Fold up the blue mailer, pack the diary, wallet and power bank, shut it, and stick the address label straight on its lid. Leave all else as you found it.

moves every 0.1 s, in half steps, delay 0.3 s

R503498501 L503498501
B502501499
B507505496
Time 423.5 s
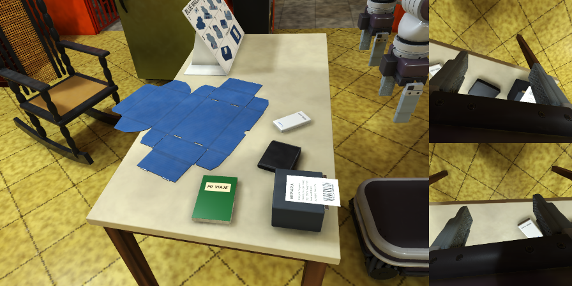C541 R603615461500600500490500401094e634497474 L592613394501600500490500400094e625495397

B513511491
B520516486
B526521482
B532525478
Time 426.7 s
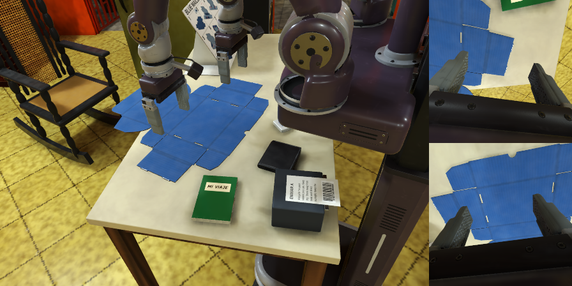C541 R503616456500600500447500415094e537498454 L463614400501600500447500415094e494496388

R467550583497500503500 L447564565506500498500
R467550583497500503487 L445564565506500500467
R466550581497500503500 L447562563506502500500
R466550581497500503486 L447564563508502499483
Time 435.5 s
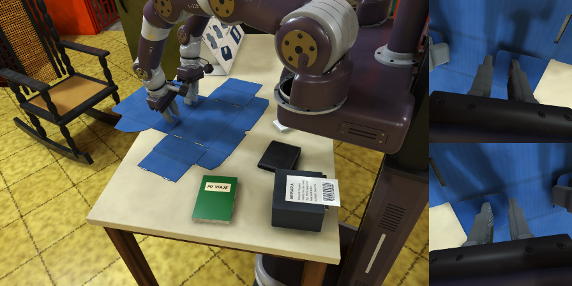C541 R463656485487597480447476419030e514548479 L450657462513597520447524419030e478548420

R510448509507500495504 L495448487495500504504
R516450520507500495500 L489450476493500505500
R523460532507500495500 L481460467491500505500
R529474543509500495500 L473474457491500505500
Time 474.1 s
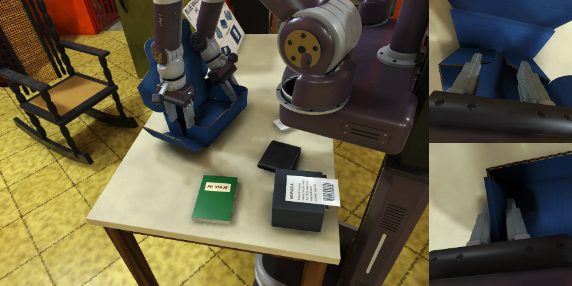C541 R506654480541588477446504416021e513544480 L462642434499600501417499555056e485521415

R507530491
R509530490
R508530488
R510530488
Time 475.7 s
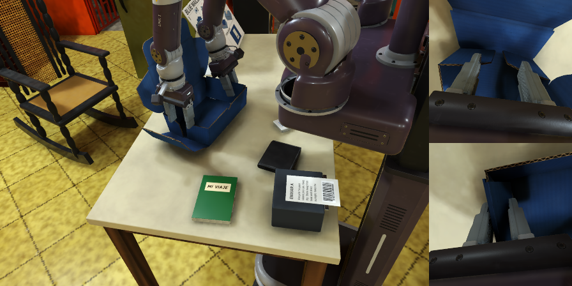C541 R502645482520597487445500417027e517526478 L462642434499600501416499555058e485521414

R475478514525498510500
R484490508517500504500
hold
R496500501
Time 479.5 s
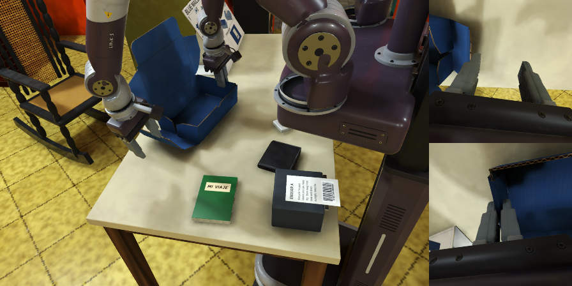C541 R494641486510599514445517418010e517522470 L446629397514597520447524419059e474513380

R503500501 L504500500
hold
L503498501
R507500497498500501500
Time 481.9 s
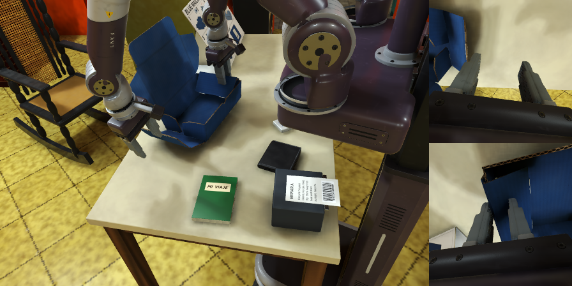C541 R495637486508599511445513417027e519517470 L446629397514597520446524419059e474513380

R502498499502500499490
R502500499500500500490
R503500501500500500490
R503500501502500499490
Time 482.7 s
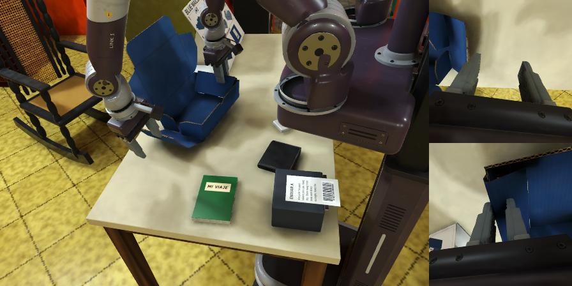C541 R495637486507599511446513417020e519517470 L446629397514597520446524419059e474513380

hold
hold
hold
hold
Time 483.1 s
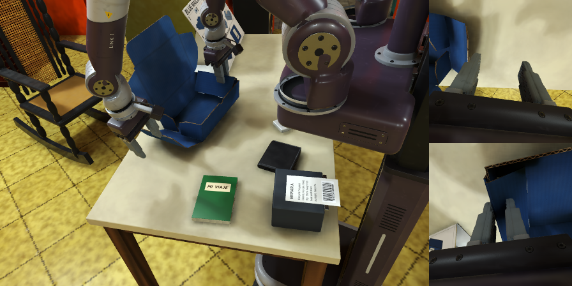C541 R495637486507599511445513418020e519517470 L446629397514597520446524419059e474513380

hold
R506502498499500498500 L508494510500512500500
R509508495497500499500 L512488521500528500506
R512514491496500501500 L518484532502544499500
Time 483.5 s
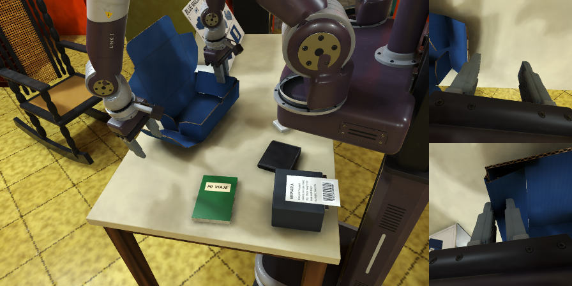C541 R495637486507599511445513417019e519517470 L446629397514597520446524419059e474513380

R515518490493500503500 L524482540502556499504
R519520489491498504500 L525482544499560498500
R517520489491498504500 L526482546499560498504
R512514493493498503500 L528486547499560498500
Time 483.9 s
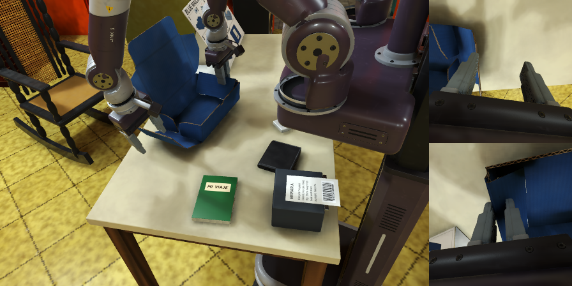C541 R496639484504600508444509417018e519518472 L449627402519597517428525435070e475512385

R507508495494500502500 L526488548501562497505
R506504498496500501500 L526490546501562497500
R504504499497500499490 L526494546501560497504
L526498548501560497500
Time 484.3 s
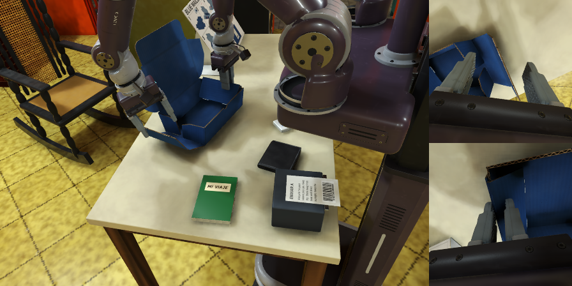C541 R498642483500600501445501417017e519519474 L454624412525597506407526473079e478512395

L528502547499560498505
L525510544500560500500
L524516542502558499504
L523526538502542499500
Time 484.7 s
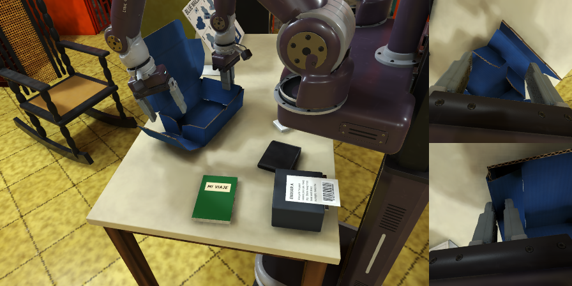C541 R499643482499600500445500417016e519519475 L459623422527596494406528518088e482513405

L520532531502524499503
L514530520500512500500
L511522511
L504512505
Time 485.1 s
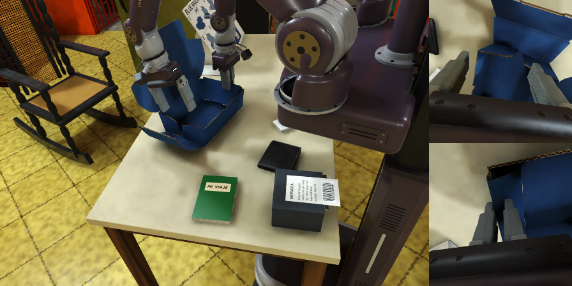C541 R499643482499600500445499417015e519519475 L464628431524596485418528550094e484518413

L503504501
hold
hold
hold
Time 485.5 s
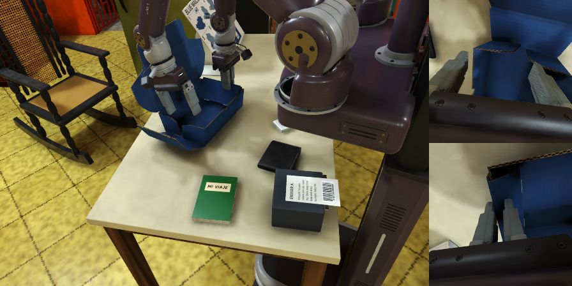C541 R499643482500600500445500417015e519519475 L466632433523596484420528553094e484521415

hold
L499498498
hold
hold
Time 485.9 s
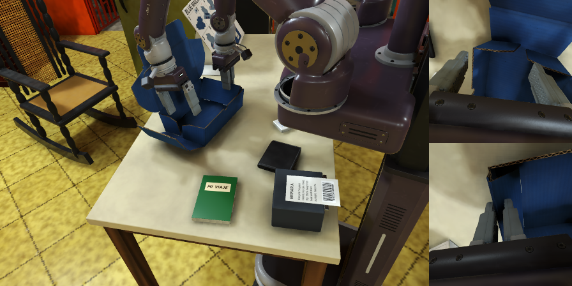C541 R499643483500600500445500417015e519519475 L466632433523596484420528553094e484521415

hold
L491528510507500506500
L479554518512500515496
L483546513514500520500
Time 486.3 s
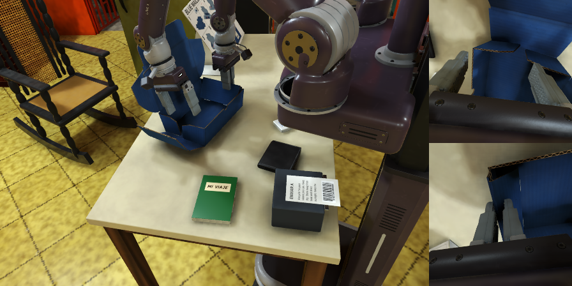C541 R499643483500600500445500417014e519519475 L465632433523596484420528553094e484521415

L493524505515500522489
L498520501511500519500
L502518499509500514497
L502518499505500507500
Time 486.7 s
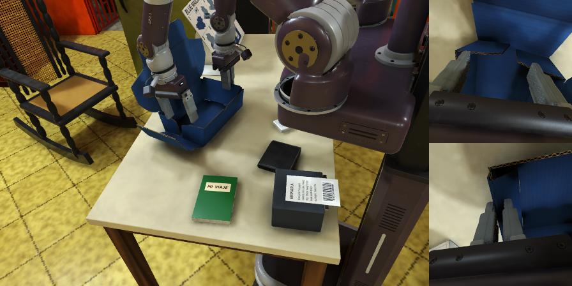C541 R499643482500600500444500417014e519519475 L462639436512599493417514555081e484523416

R502504499499500498510 L502516499501500502493
R504506500495500498500 L498516501500500500500
R504508500490500495505 L496518501502500499490
R507514497485500489500 L496518501502500499500
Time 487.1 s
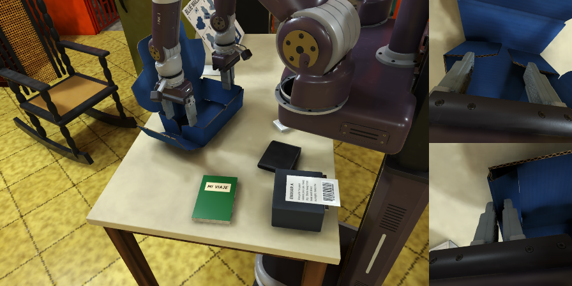C541 R499643482500600500444500417016e519520475 L462641436501600500416501555070e486522415

R508522493483500483505
R509528490483500477500
R509528490485500476503 L500514500500500500500
R511528489486500475500
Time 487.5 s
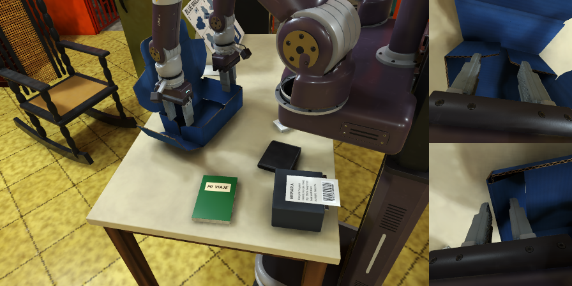C541 R500645482505599491444496417035e518524478 L461642436501600500416501555058e485523415

R509526490488500474500
R508518493492498478500
R505510496496498482500
R504504499497498486500
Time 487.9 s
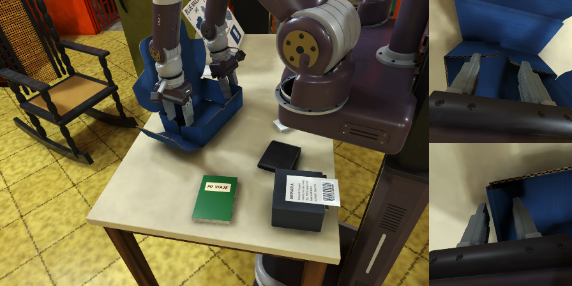C541 R502651479523595480443496418038e515535480 L461642437500600500416500555058e485523416

R503498503500496487484
R505496507503496490500
R508496510505496492477
R508494510505496492500
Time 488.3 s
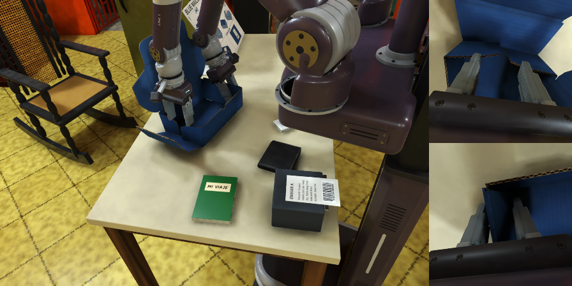C541 R503653479535591477445500417037e513541479 L461642437500600500416500555058e485523416

R507496508505496490500
R510498505
hold
hold
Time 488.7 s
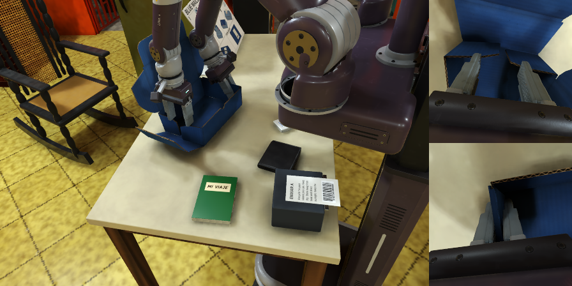C541 R503652481540589479446504416013e513541479 L461642437500600500416500554058e485523416

hold
hold
hold
hold
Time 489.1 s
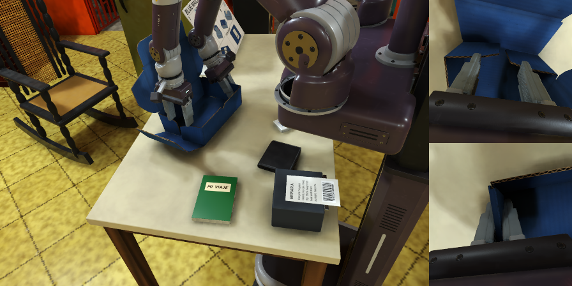C541 R503651481540589479446505416013e513541479 L461642437500600500416500555058e485523415

hold
hold
R510510503500496496508
R510518503
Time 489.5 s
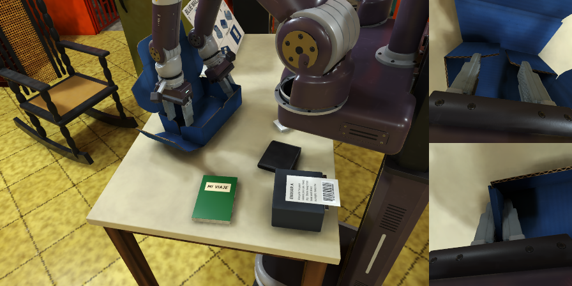C541 R503651481540589479446505416013e513541479 L461642437500600500416500555058e485523416

R510520503500496496500
R509520501
R509524501
R509530501
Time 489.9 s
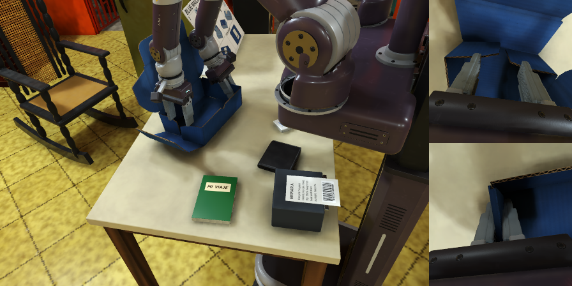C541 R503653481539589478446503416013e513543480 L461642437500600500416500555058e485523416

R509530501504496492508
R508528499 L501514497
R508526499500498494508
R510528498
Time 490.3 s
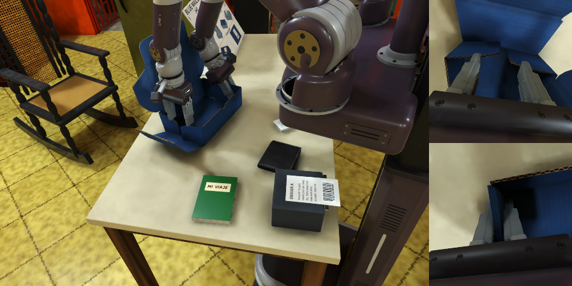C541 R503655481539590479446504416015e513544480 L461642437500600501416500555059e485523416

R511528496
R511528496
R513528495
R513528495
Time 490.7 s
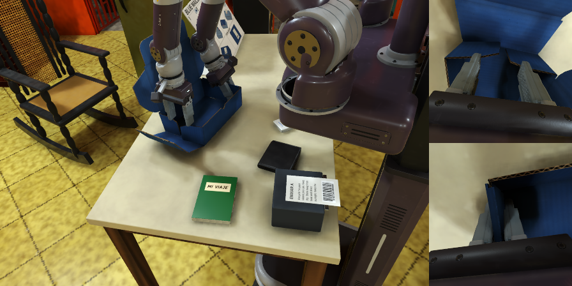C541 R503656481537591481446505416015e513544480 L461642437500600501416500555058e485523416

hold
R513524495494500485511
R512512493493500488500
R511496494491502493500
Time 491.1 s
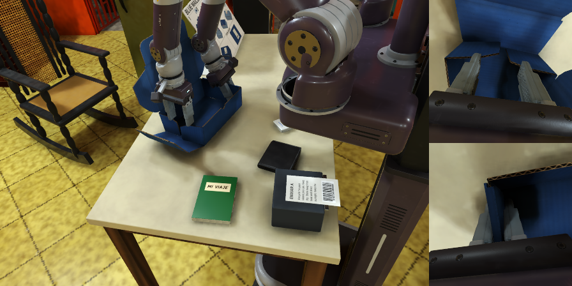C541 R503657482536592482446505416015e513544479 L461642437500600501416500555058e485523416

R504476499495502504500
R497460503503502514500
R495466504505502513500
hold
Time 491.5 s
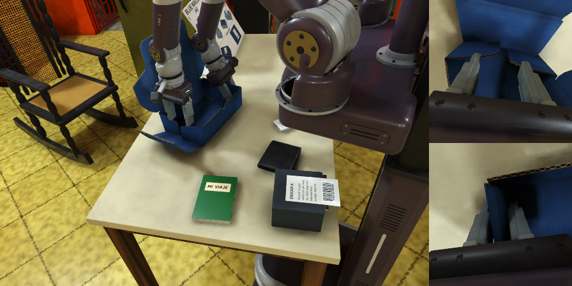C541 R503655481535592480446502416027e514540480 L461642437501600500416501555058e485523415

hold
hold
R486472507507498512500
R470446516515496524500
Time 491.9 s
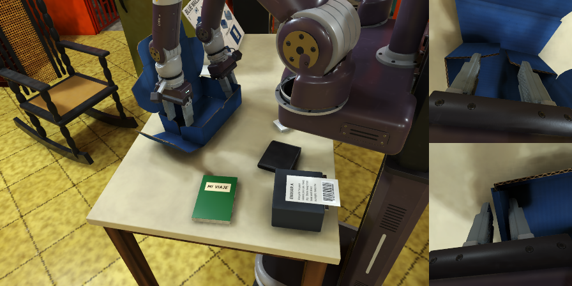C541 R502650482527595482445500417027e515534480 L461642436500600500416500555058e485523415

R465438520524496525500
R467448521527496522500
R471462519527498515500
R478478515526500507473 L504508499
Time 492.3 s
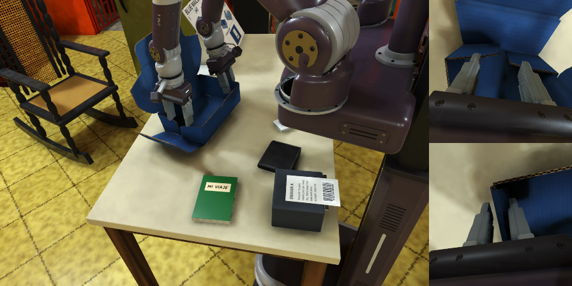C541 R498643484517598490446501416027e518524477 L461642437500600500416500555059e485523415

R485492506522500500500 L502492499
R492500501516500496500 L501474497
R497502499507500497500 L493460494499494498500
R504506499 L484454491501484497500
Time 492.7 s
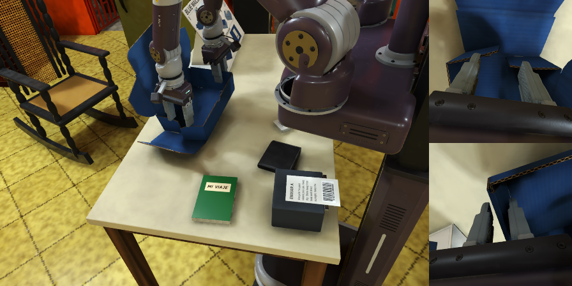C541 R492636488508599510447512416017e519518471 L461642437500600500416500555059e485522415

R504510499 L477454483502466495500
R502512499 L472460472501448491500
R502514499 L469466463502440489500
R502514499 L470472454502438489500
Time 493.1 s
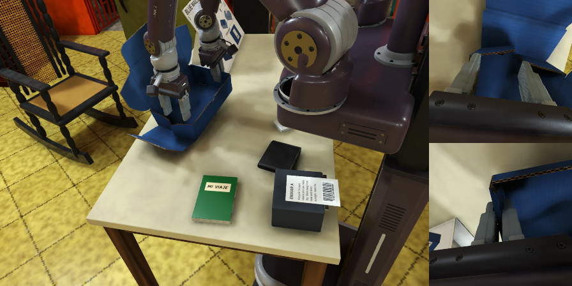C541 R492637488510599514447517417012e518520470 L458634435502600501412501547059e486516411

R500514500 L473478446502438489500
R500512500 L478486440502438489500
R502512499 L481494437502438489500
R502512499 L484502435500438489500
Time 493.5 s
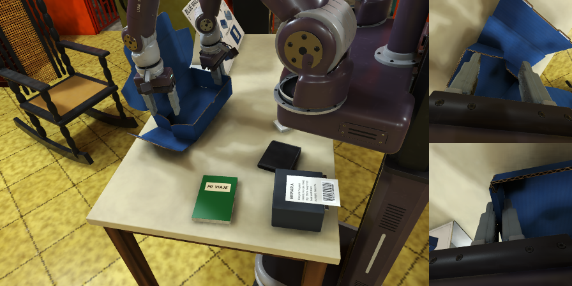C541 R492640488510599514447517417012e517522470 L452627427508600505400508504059e482513402

R502510499 L489506436500438489500
R503506501 L491508437501438491500
R503504501 L493510436501440491500
R503504501 L497510439503442490500
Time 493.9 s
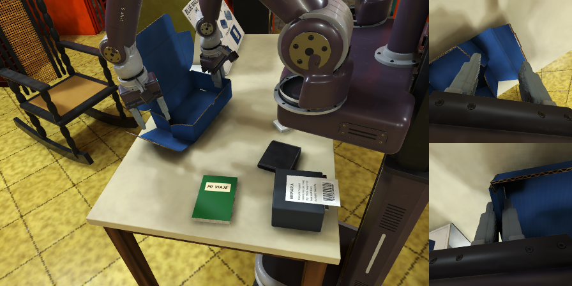C541 R492643488509599513447516417012e516524471 L447626414513598511411517459059e477512391

L500506453501452491500
R503500501 L501504468500464494500
R503490501 L500502483499482498500
R503484501
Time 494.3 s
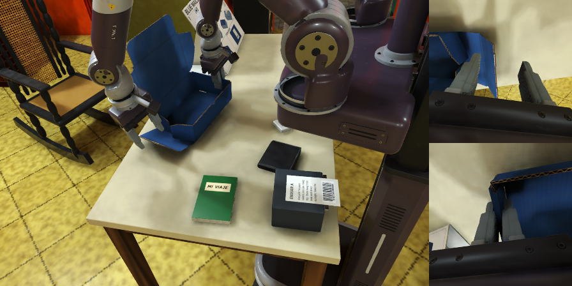C541 R492644488509599512447515416013e516525471 L446628401514597519439524425059e474513382

R503486501 L503498501500500500500
hold
hold
hold
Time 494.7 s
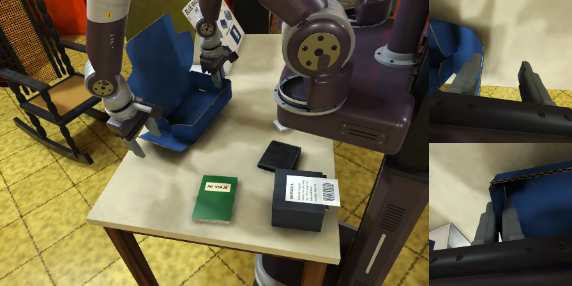C541 R492642488510598514447517417012e516523470 L445629397513597521448524418059e474513380

hold
hold
L504498500
hold
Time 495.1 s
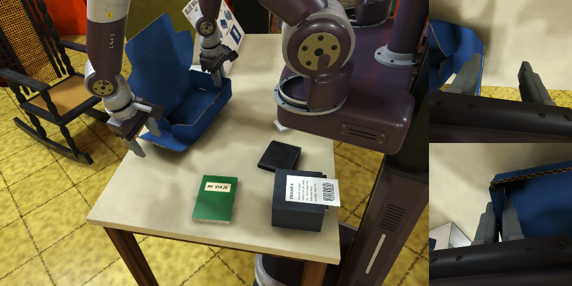C541 R492642488510599514447517417012e516523470 L446629398513597521449525418059e474513380

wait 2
R509502496500500500500 L506492511500512500500
R517508494496500501500 L512486521500528500506
R524514491494500502500 L518478532500544500500
R528518489491500504500 L522476541499556498504
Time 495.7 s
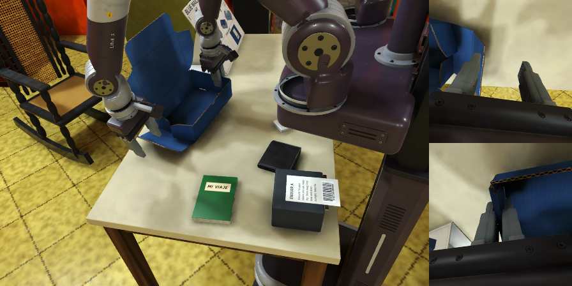C541 R492642488510599514447517417012e516523470 L446629398514597521448525418059e474513381

R529520487491500504500 L524478547499560498500
R527522488491500504500 L525482548501560497505
R522518490491500504500 L525486548501562497500
R517512494493500503500 L526490548501562497504
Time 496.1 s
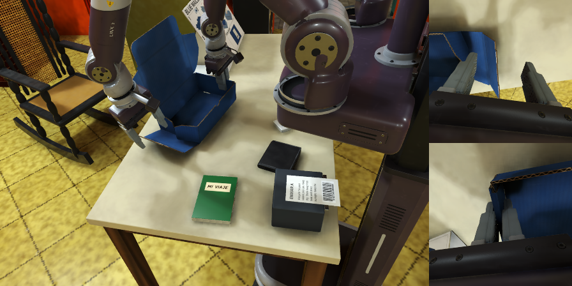C541 R497645485508599508447511416012e517524472 L449625405521597514423525441069e476512388

R509506496 L526494548499560498500
L526496548500560500505
L526502548501560497500
L526506548501560497504
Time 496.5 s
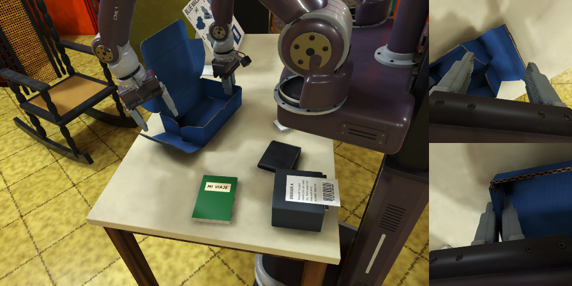C541 R500649483505600502446504416012e517525475 L454622416527596504405527482078e479512397

L526516546501562497500
L524522542502558499505
L522530537502542499500
L520536531500524500500
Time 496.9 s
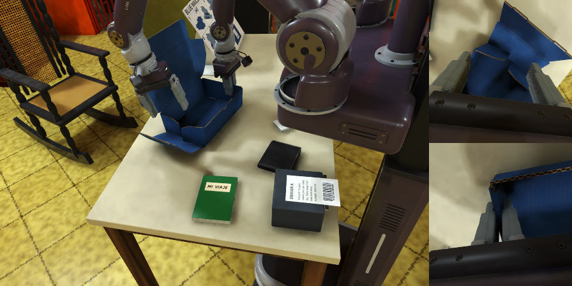C541 R500649483505600502446504416012e517525475 L460623426527596491408528526087e482516408

L512532521500510500500
L509524512
L506512504
hold
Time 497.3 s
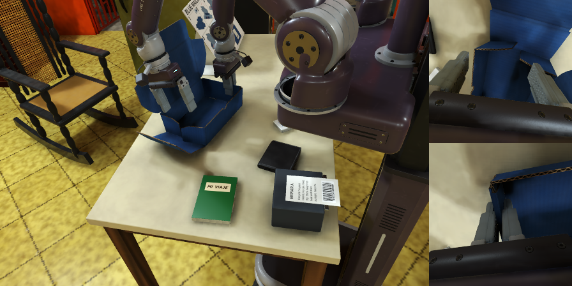C541 R500649483505600502446504416012e517525475 L464630433524596484419529551092e484522415

hold
hold
hold
hold
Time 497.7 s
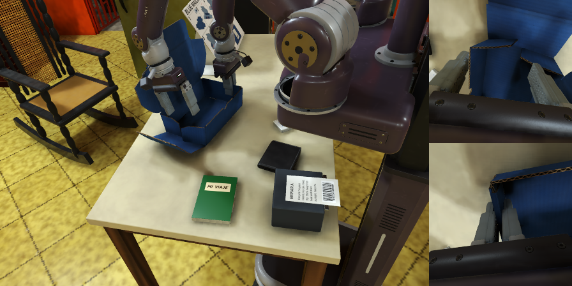C541 R500649483505600502446504416012e517525475 L464633434525596484419529551092e483523416

L500498500
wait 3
R502502499500498500507 L498526501506500511500
L495550504511500519500
L496542506515500522500
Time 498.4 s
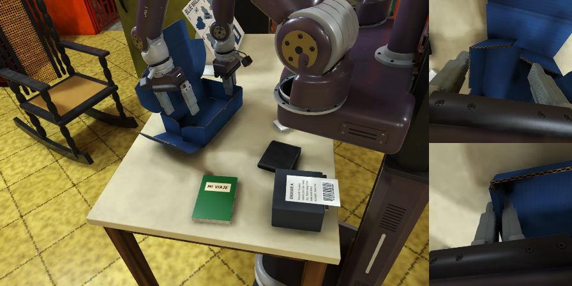C541 R500649483505600501446504416012e517525475 L464633434524596485419529551092e483523416

Re500504500 L497522503515500524497e505490502
L498518501511500519497
R503502501501500497500 L498514501507500512497
R504506500498500490500 L499514503505500507500
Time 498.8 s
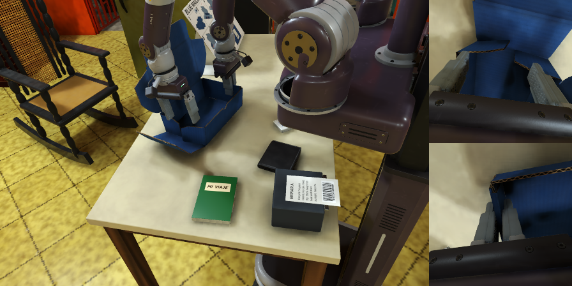C541 R500649483505600501447504416013e517525475 L463640435511599493416513552090e484523416

R506510500493498481500 L497514503501500504497
R508516499488498474500 L495514504500500500500
R509522496485500471507 L491516505501500502497
R509528496482500470500
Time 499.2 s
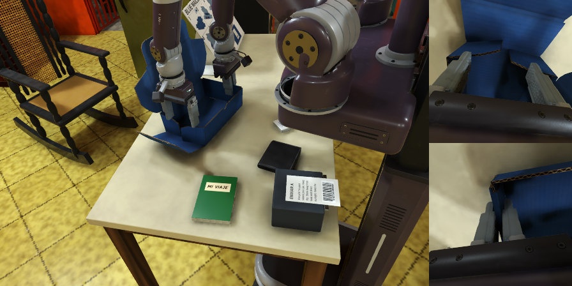C541 R501649483509600500446505416013e516527475 L463642436501600499415501553083e485522416

R511532496482498470500 L491516504503502501497
R509532496482498470500 L494516502502502499497
R507532497483498472507 L494516502500500500497
R506532498490496480500 L494514502500500500497
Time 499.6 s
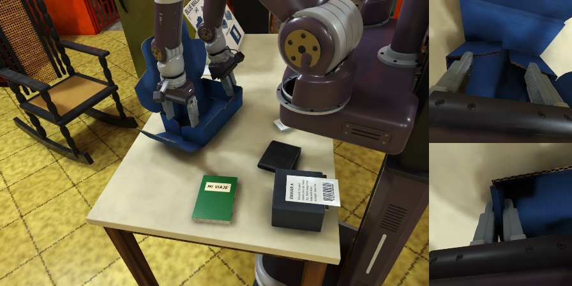C541 R502650482528595489447506415015e514536478 L462642436500600499415501553078e485522416

R504532500 L494514502501500502497
R504528499
R504526499500496496507 L496512501502500499497
R504528499
